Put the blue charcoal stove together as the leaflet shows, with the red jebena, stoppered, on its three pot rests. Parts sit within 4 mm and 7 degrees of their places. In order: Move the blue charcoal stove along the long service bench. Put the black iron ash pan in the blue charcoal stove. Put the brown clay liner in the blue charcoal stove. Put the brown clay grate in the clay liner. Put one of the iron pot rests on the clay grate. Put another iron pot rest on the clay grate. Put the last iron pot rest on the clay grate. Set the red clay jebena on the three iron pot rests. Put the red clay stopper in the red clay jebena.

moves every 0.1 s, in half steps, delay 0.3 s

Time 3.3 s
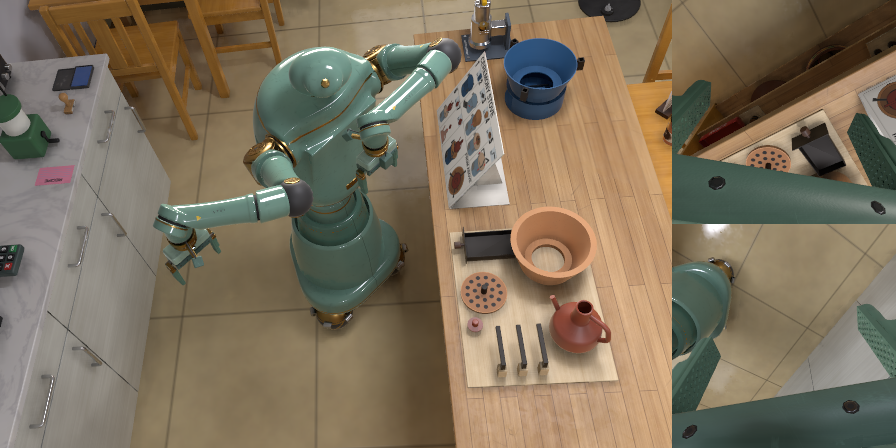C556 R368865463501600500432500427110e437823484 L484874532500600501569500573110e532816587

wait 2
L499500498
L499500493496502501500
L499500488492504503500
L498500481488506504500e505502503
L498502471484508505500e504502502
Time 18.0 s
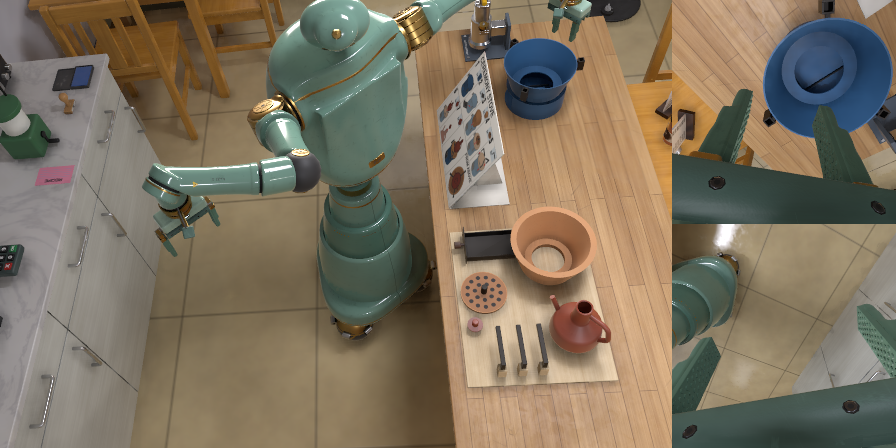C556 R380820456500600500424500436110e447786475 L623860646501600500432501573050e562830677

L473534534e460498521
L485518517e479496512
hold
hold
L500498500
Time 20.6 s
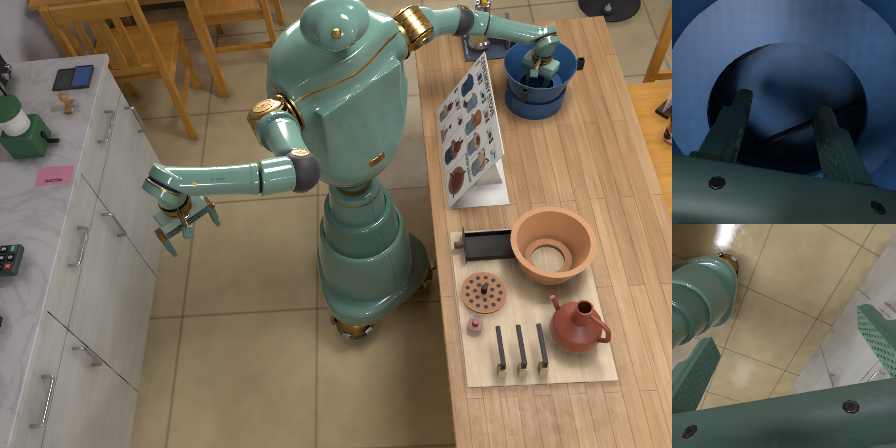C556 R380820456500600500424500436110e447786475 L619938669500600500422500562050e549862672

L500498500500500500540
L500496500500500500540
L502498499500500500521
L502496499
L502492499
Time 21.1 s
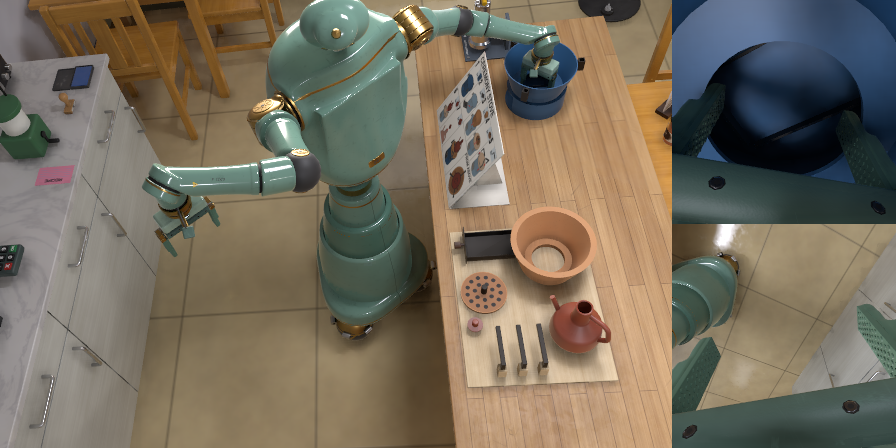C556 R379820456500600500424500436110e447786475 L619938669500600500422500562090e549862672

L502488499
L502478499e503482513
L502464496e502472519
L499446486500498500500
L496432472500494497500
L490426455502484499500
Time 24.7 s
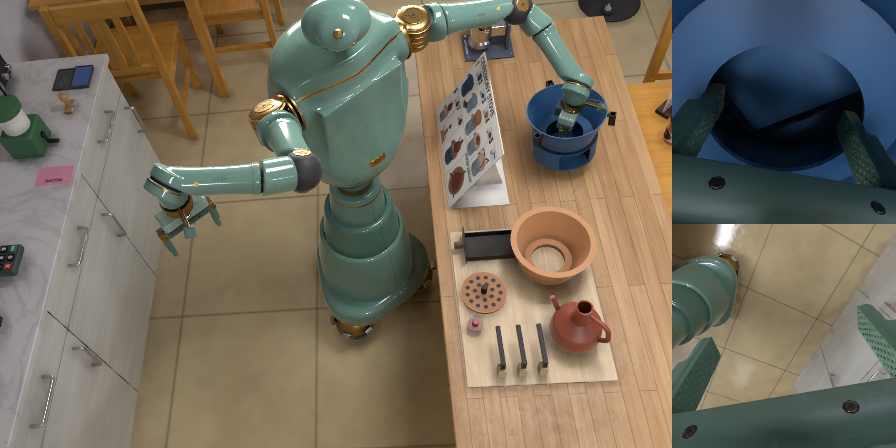C556 R380820456500600500424500436110e447786475 L630929603499600499455498411090e586828641

L499502506
L501502507
L501500507
L501496507
hold
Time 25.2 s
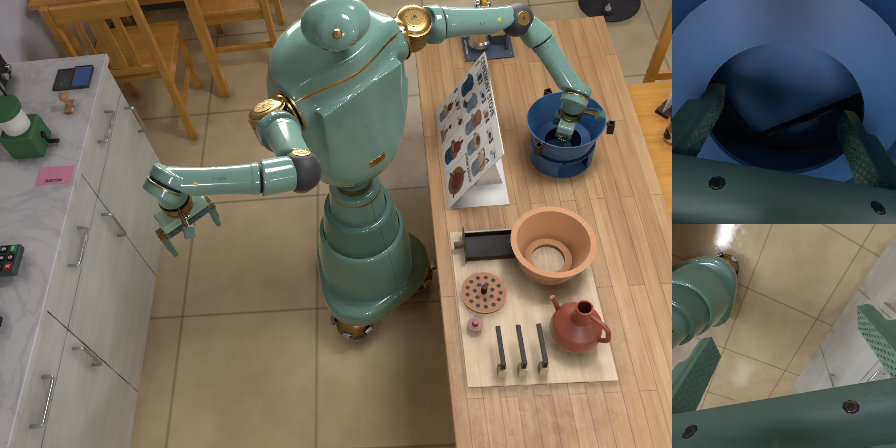C556 R380820456500600500424500436110e447786475 L630937604499600500457499410090e587833636

hold
hold
hold
hold
hold
L501490507499500498490
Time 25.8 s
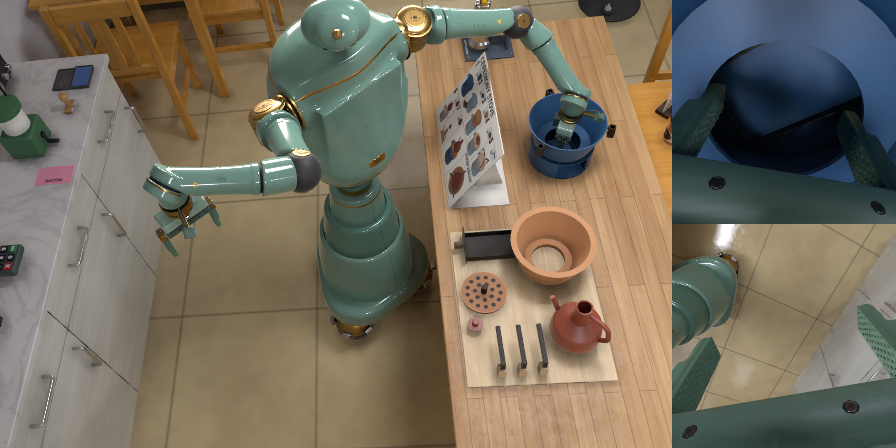C556 R380820456500600500424500436110e447786475 L630939604499600500457500410090e587834635

L501486507499500498490
L499482506499500498490
L498482504499500498462
L498470504
L498450501500502500500
L492422496500506500500
L486400488502514499500
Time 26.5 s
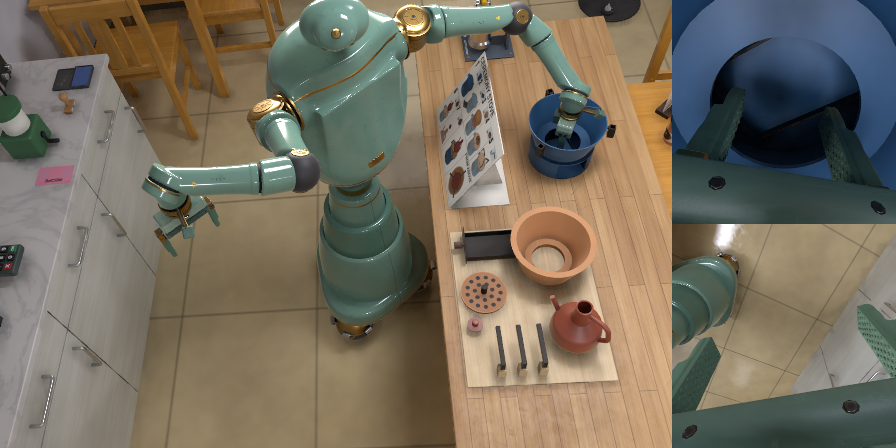C556 R379820456500600500424500436110e447786475 L630936604500600500457500410045e586832637

L473390475502528496500
L459388461501542494500
L444396448502552493500
L435408439502558493500
L426420431504560492500
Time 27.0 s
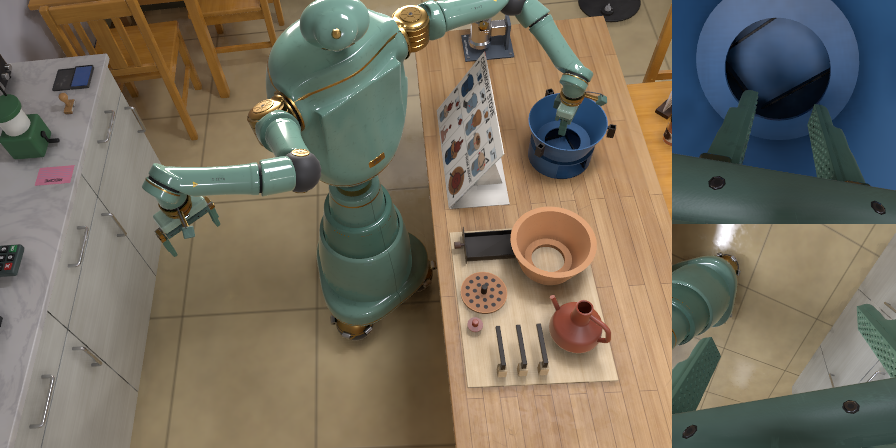C556 R380820456500600500424500436110e447786475 L628915602502600500448501415042e584823648

L423432428504560492500
L417440423507560492500
L414446420507560492500
L413452418509560493500e522468437
L411456415509560493500e524460420
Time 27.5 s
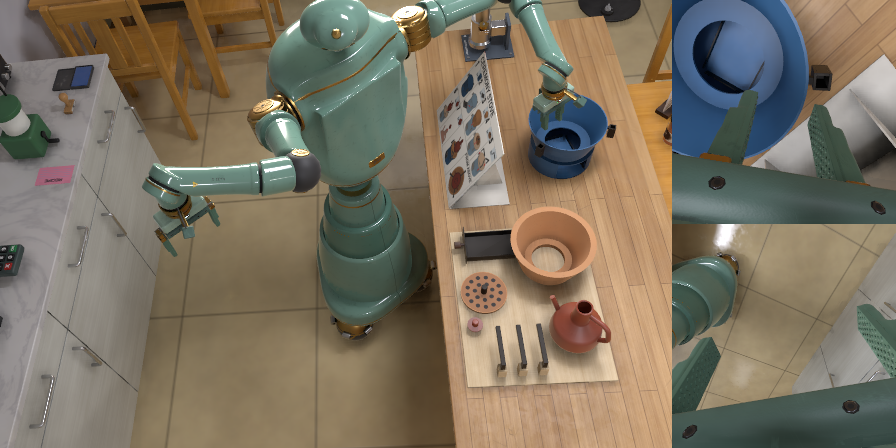C556 R380820456500600500424500436110e447786475 L611891586510599499413508451042e582818653

L409462416509558493500
L409468416511560491500
L409472416511560491500
L408478415512558493500
L408484415514556492500
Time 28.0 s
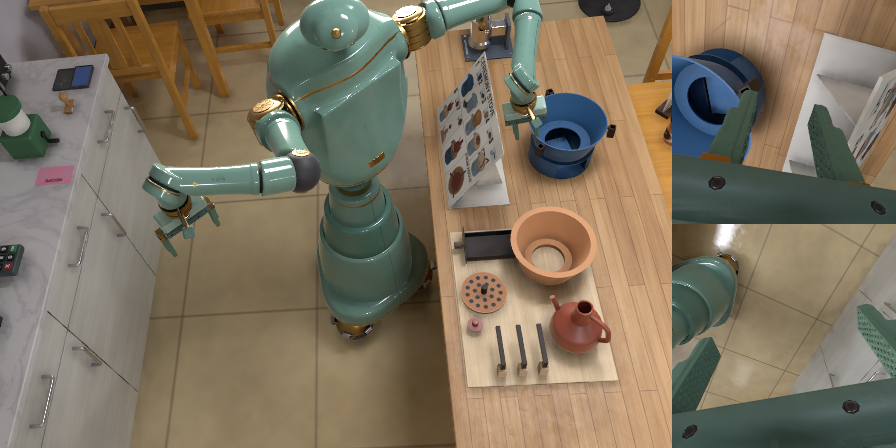C556 R380820456500600500424500436110e447786475 L588879564518598499402518503042e587810636

L405494412515558490500
L408506412517558492500
L409520413517558492500
L414540420517556492500
L420558423517558492500
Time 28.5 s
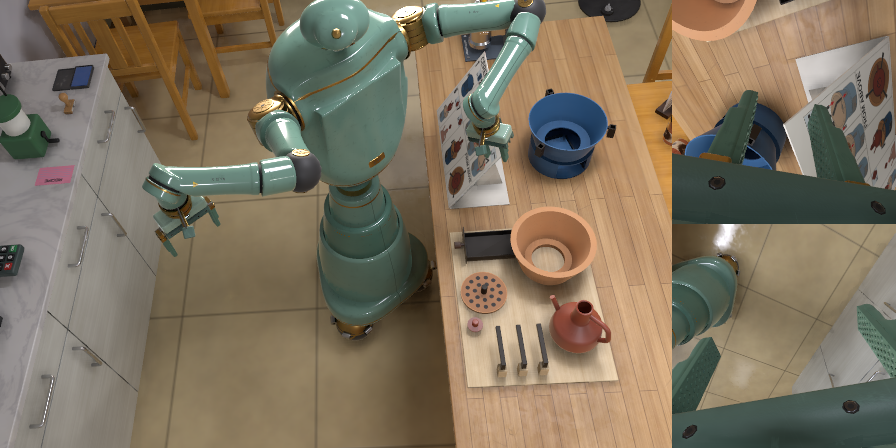C556 R380820456500600500424500436110e447786475 L564874542526597499419522554042e586801602

L430578433518556494500
L443596443519556492500
L457610458519554492500
L468618469519552492500
L481618479515542493500
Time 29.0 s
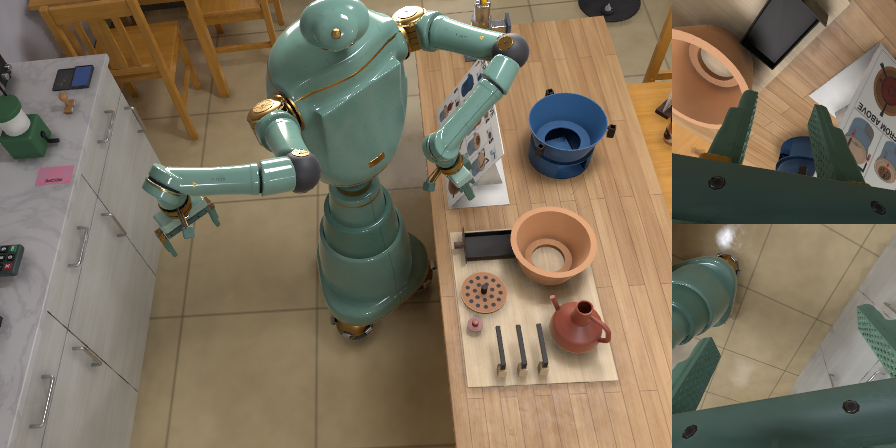C556 R379820456500600500424500436110e447786475 L542886521533594500459514590042e570804569

L489610489509528495500
L496588495504516499500
L500562500
L503532500500502500500
L501512502
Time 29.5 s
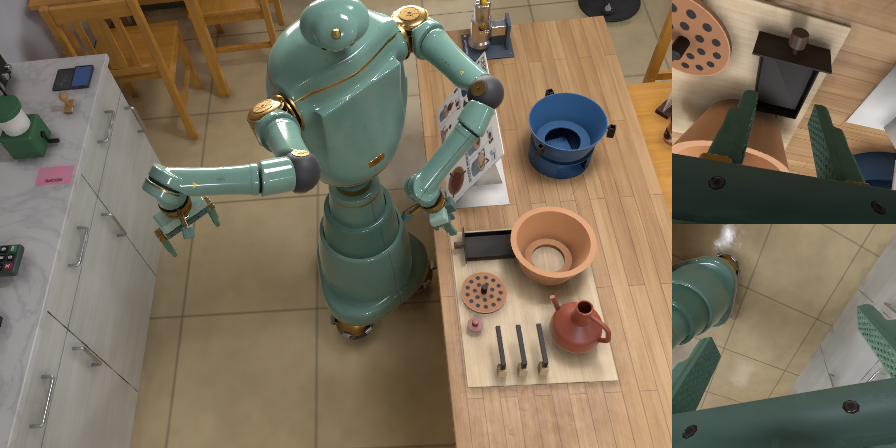C556 R379820456500600500424500436110e447786475 L534915514539592500497501600042e556821554

hold
hold
L502518506
L504542512499498498500
L511570514499496498500
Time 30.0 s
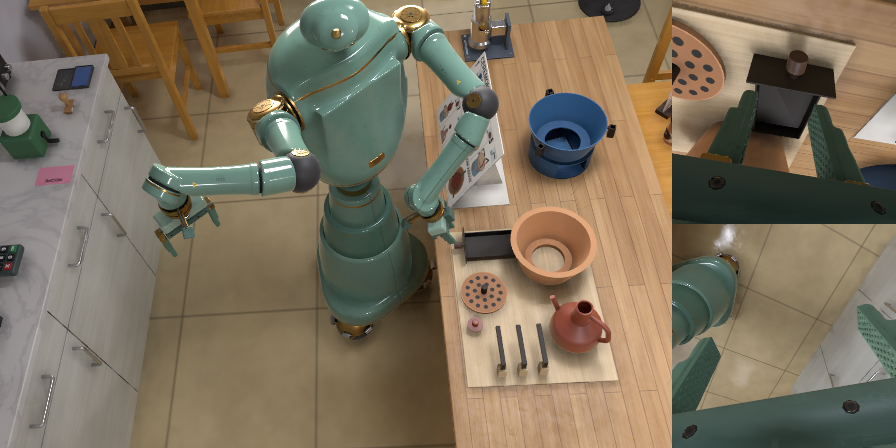C556 R380820456500600500424500436110e447786475 L534924513539592500501500600042e554828553

L517588515499496498500
L524584512499496498500
L526570507
L522550503
L516532500
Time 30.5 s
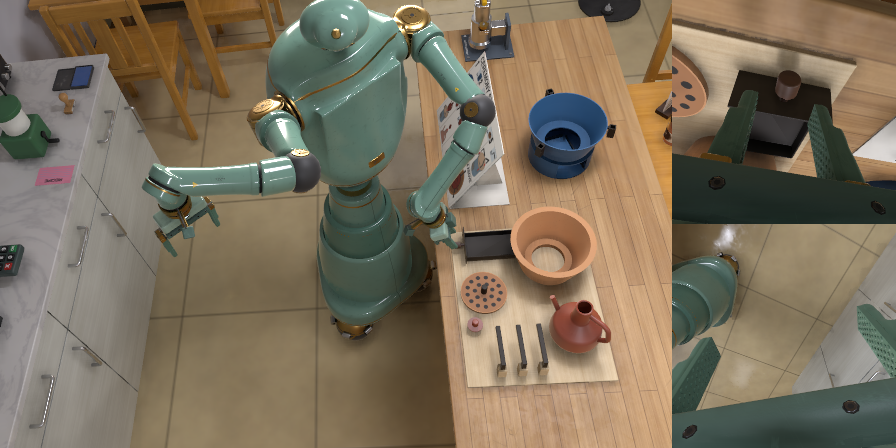C556 R379820456500600500424500436110e447786475 L536937516540592501498500600042e552837554

L507516499
hold
hold
hold
hold
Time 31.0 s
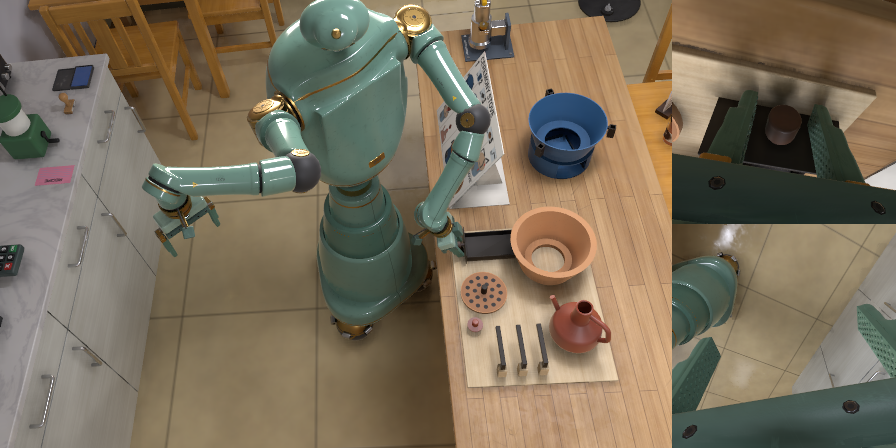C556 R380820456500600500424500436110e447786475 L541949517541591501497500600042e550847557

L501498502500500500460
L501498502500500500460
L501500502500500500479
hold
L498498501
L495494504
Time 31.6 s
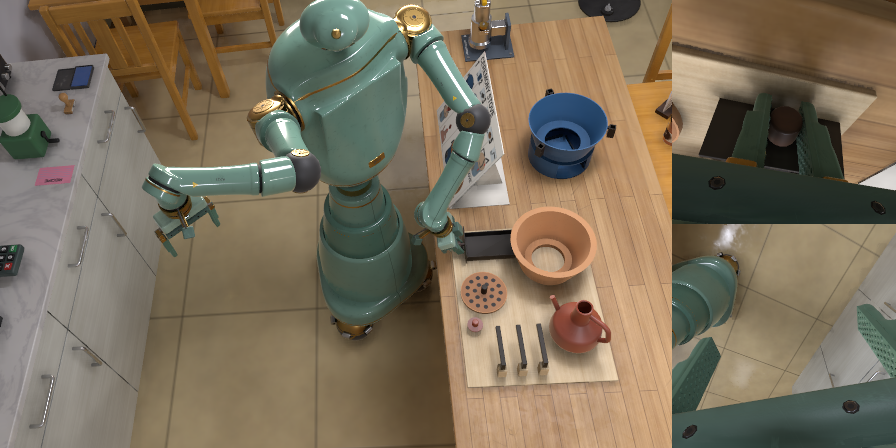C556 R380820456500600500424500436110e447786475 L541949517541591501497500600021e550847557

L491486507
L484474512
L476462518
L467446526
L461436531
L462434530
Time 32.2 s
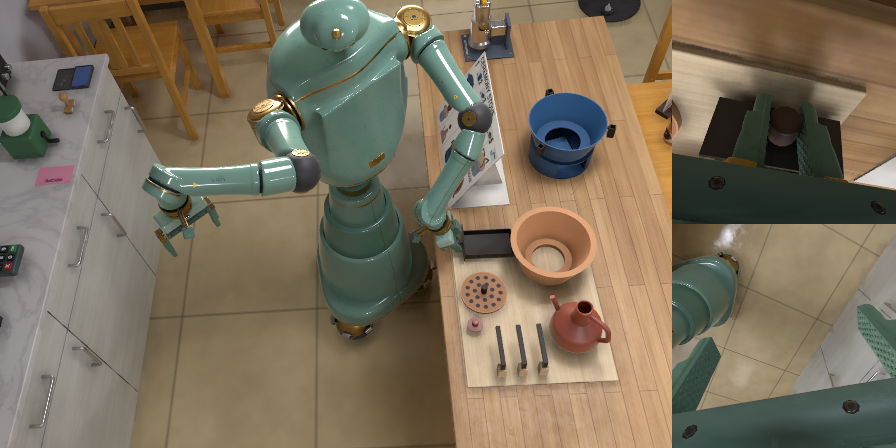C556 R380820456500600500424500436110e447786475 L539947518540592500497501600021e551844556

L468434525
L478422520
L484412515
L489410509e511436501
L494418505e512444506
